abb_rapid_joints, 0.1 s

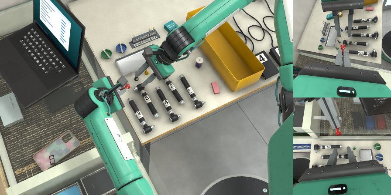R joints -25 117 18 122 -90 34 7, 569 -349 147, 56 24 -79, 63 -75 21, 32. L joints 90 -12 -81 43 -58 72 -102, 631 -285 165, -27 -67 -69, -54 70 -46, 4. Torso joints 573. Camera 483 265 1137, 5 -48 -88, -99 -12 1
T_ROB_R: MoveAbsJ [-24.6,117.4,17.9,122.2,-90.2,34.3,6.5], vmax, fine, tool0;
T_ROB_R: g_MoveTo 31.6;
T_ROB_L: MoveAbsJ [89.7,-12.2,-80.6,43.2,-57.5,71.8,-101.7], vmax, fine, tool0;
T_ROB_L: g_MoveTo 4.5;
Set_torso [573.2];

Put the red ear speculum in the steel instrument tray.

T_ROB_R: MoveAbsJ [-27.2,120.8,20.5,121.1,-90.5,32.2,8.8], vmax, fine, tool0;
T_ROB_L: MoveAbsJ [89.8,-12.2,-80.6,43.3,-57.5,71.8,-101.6], vmax, fine, tool0;
T_ROB_L: g_MoveTo 0.2;
